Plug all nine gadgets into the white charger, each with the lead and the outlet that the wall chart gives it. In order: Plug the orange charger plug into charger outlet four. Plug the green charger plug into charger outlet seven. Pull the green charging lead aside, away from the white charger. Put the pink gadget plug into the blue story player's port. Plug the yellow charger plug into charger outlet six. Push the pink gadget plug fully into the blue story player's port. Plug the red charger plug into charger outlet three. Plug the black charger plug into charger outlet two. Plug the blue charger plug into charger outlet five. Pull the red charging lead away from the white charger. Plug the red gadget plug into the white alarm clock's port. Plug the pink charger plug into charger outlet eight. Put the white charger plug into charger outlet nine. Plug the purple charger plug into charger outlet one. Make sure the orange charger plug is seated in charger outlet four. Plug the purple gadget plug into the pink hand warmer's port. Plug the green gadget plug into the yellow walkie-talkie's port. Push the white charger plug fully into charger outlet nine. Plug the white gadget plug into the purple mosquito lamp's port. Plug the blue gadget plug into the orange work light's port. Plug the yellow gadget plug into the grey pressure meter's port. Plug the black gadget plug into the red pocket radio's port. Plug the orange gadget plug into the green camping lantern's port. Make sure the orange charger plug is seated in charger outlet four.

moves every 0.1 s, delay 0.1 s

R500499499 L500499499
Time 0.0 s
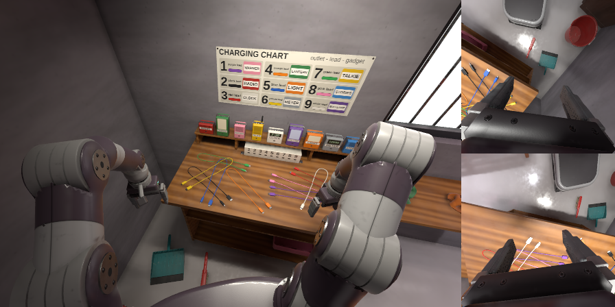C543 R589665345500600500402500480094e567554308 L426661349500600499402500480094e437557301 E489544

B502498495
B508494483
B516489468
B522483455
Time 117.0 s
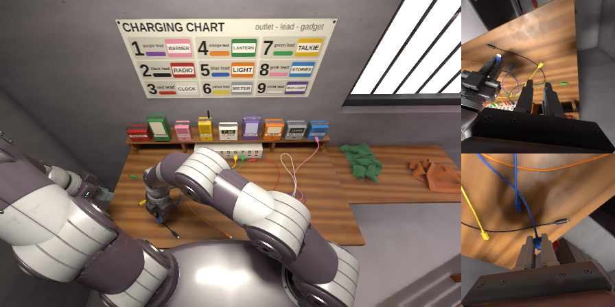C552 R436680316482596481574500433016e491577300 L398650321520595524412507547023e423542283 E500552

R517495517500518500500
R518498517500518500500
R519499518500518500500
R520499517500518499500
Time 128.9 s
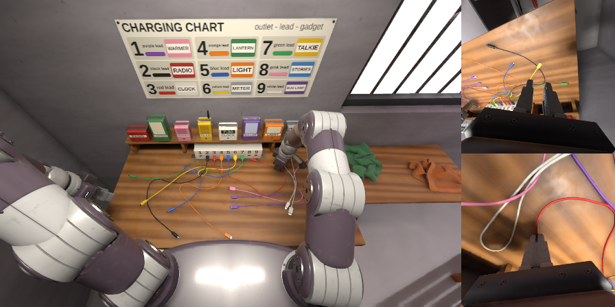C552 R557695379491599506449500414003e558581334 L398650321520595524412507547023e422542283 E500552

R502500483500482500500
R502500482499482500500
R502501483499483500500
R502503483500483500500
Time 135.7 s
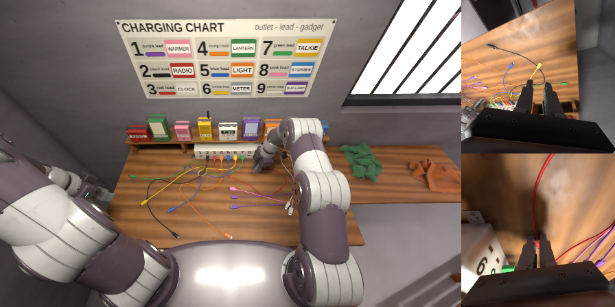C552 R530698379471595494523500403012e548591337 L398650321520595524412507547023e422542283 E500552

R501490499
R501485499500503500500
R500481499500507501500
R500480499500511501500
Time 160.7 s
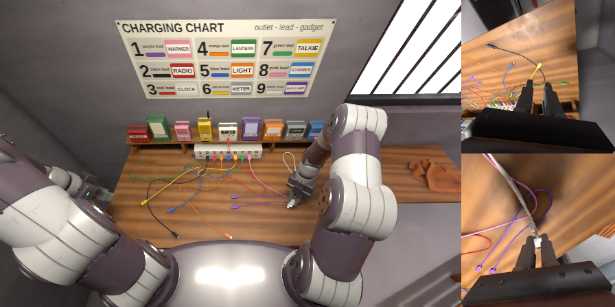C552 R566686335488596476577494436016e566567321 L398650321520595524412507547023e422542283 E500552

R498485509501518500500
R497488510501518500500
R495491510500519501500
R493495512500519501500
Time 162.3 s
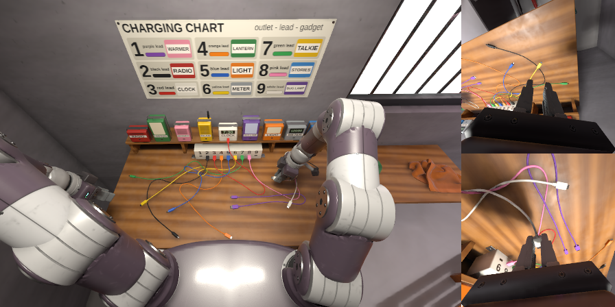C552 R550679359473596504472497404016e559565321 L398650321520595524412507547023e422542283 E500552

R489498513501519500500
R489498513501518500500
R490499514501519500500
R490499514501518500500
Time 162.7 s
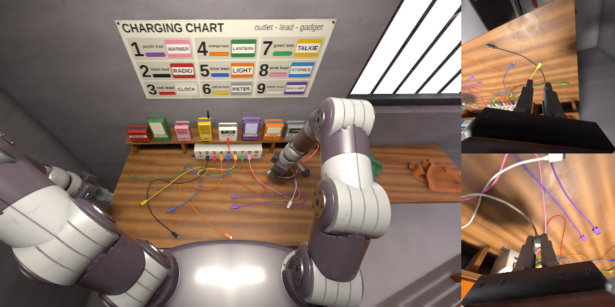C552 R545679365476596513445497416016e555565322 L398650321520595524412507547023e422542283 E500552

R490499513501518500500
R489499513501519500500
R489499514501519500500
R490499513501518500500
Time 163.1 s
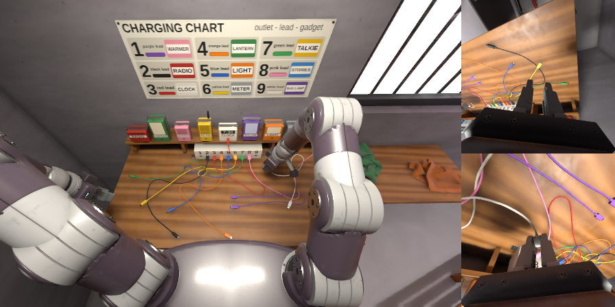C552 R540679372481596520423498436016e550565324 L398650321520595524412507547023e422542283 E500552

R490499513501518500500
R490501513501519500500
R491503512501519499500
R494506509501518499500
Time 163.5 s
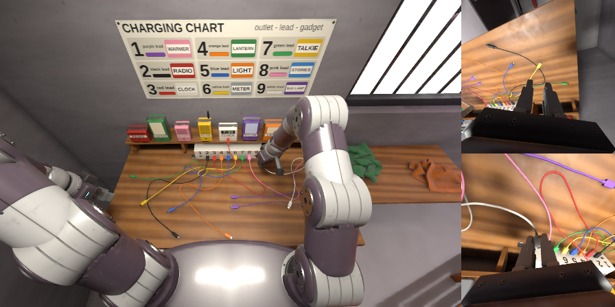C552 R535680378488596525408499460016e544566326 L398650321520595524412507547023e423542283 E500552

R496510506501519500500
R497514504501518500500
R498516505501517500500
R499515509501513500500
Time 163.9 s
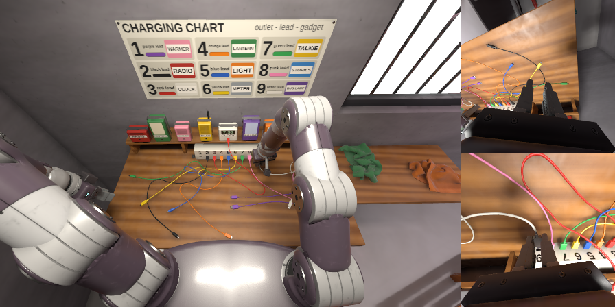C552 R533685381496596527401500486016e540571330 L398650321520595524412507547023e423542283 E500552

R500513511500508500500
R501509511500504500500
R501505508
R501502503
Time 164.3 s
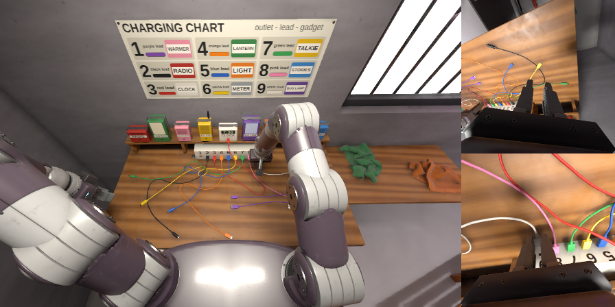C552 R533691385499596527400500497016e539577333 L398650321520595524412507547023e423542282 E500552

hold
R501499499
hold
hold
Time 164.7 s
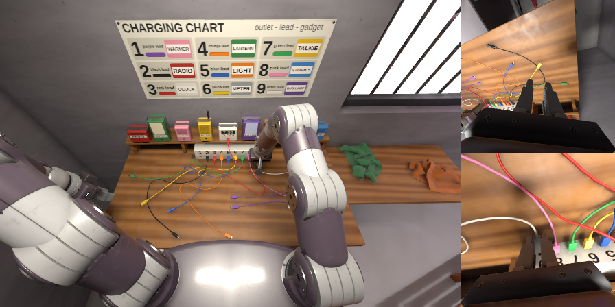C552 R533691386499596528400500497016e539577333 L398650321520595524412507547023e423542283 E500552

hold
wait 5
R501499503501501500500
R501499506501502500500
R500499509501503501500
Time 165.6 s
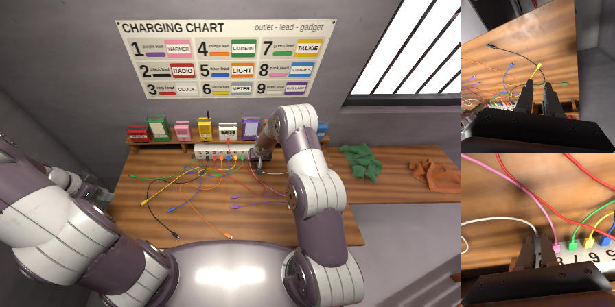C552 R533691387500596528400500498016e539578334 L398650321520595524412507547023e423542283 E500552

R500499511501503501500
R501499510
R501499508501500500500
R501499507
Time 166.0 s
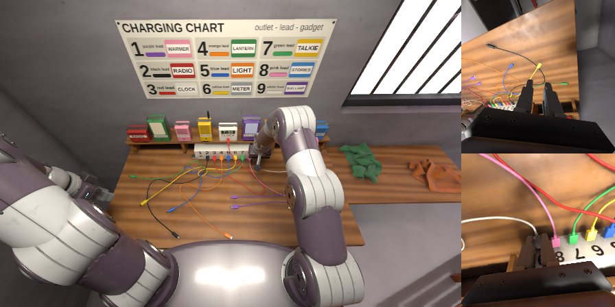C552 R533691392500596529400500501016e539580335 L398650321520595524412507547023e423542282 E500552

R501498508
R501498509
R501498510
hold
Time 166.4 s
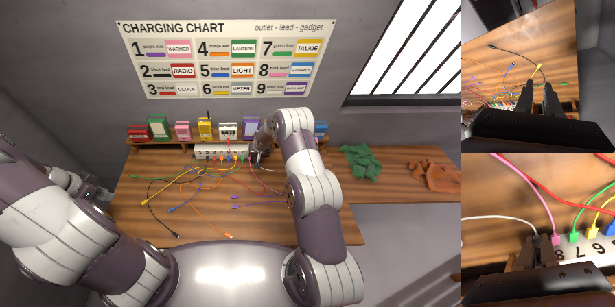C552 R532691394500596527400500501016e539582336 L398650322520595524412507547023e423542284 E500552

hold
R501499505
R501499502
R501498505500500500500
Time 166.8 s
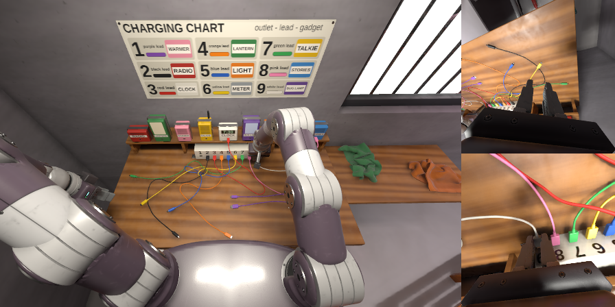C552 R532691393500596528400500501016e539581336 L398650321520595524412507547023e423542283 E500552

R501497509
R502498510504500499500
R501499510508500499500
R501498510504500500500
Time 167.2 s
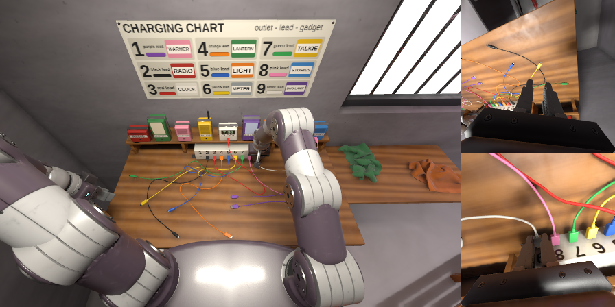C552 R533691394501596528400501501016e539582337 L398650322520595524412507547023e423542284 E500552

R501497508499500501500
hold
hold
hold
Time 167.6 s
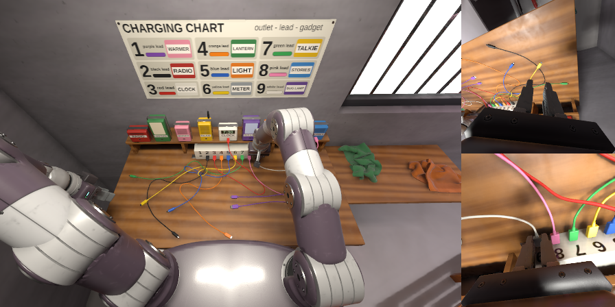C552 R532691394500597526400500501016e539582336 L398650321520595524412507547023e423542283 E500552

hold
R501499502
R501499498
hold
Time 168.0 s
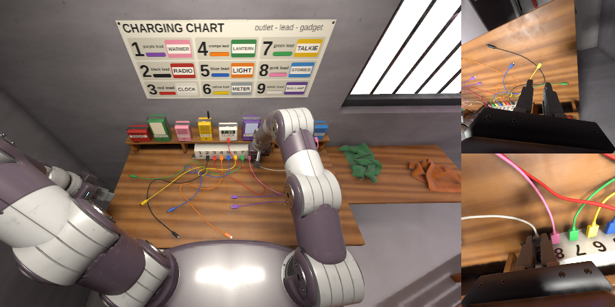C552 R532691394500596528400500501016e539581336 L398650321520595524412507547023e423542283 E500552

hold
R501499498
hold
R501499498499500500510
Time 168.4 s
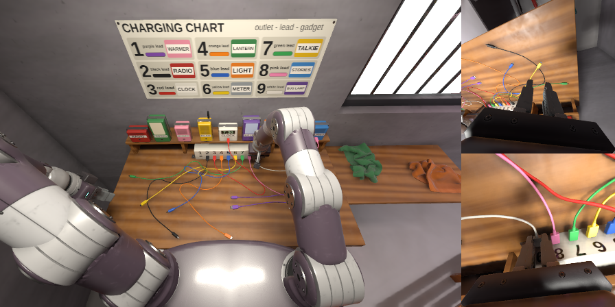C552 R532691394500596528400500501016e539581335 L398650321520595524412507547023e423542282 E500552

hold
hold
hold
hold
hold
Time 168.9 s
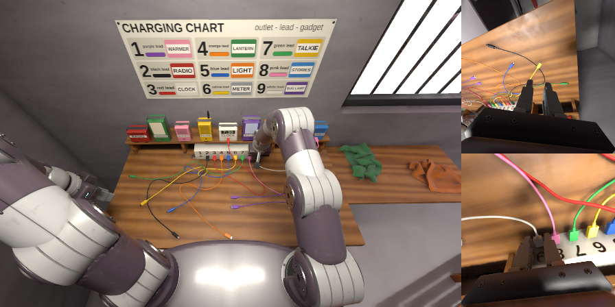C552 R532691393500596527400500501026e539581335 L398650321520595524412507547023e423542283 E500552

R501495496 L507499499499498499505
R501490493 L515498499497496498510
R504483488501499500500 L525497498494493497500
R508476484501497501500 L535497498492489496500
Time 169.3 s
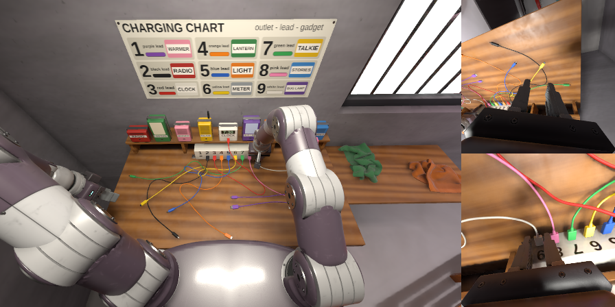C552 R533687390500596528400500501026e539576333 L404650321521596520410512541033e426541283 E500552

R516472479500496501500 L542496499490487496500
R523474474500494501500 L545495501489487497500
R530479470500493501500 L546495504489486498500
R535483468499493501500 L547495506490486500500
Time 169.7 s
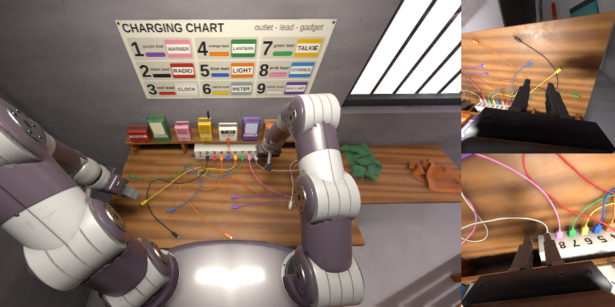C552 R542676380496596529400499492026e546563325 L423648322522597509404520519033e436538284 E500552

R536485467499493501500 L549495507491486502500
R537486465500493501500e526482478 L550496507491486503500
R537487464500493501500e526483477 L551497504492487503500
R536488465500493501500 L551498501493487504500
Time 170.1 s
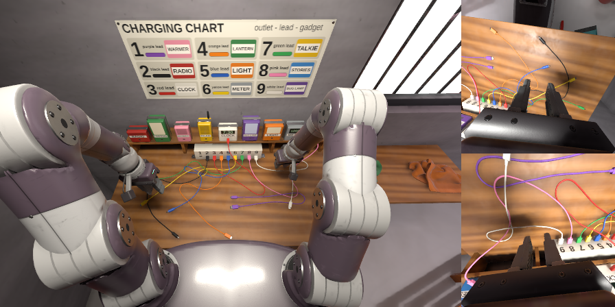C552 R558670366492595529402497481026e558555315 L444647325515599498401515496033e447536285 E500552

R536488464500493500500 L552499500495487505500
R535487465499493500500 L552500500496487505500
R535487465499493501500 L551500504498487504500
R535487466499492501500 L550500509501486504500
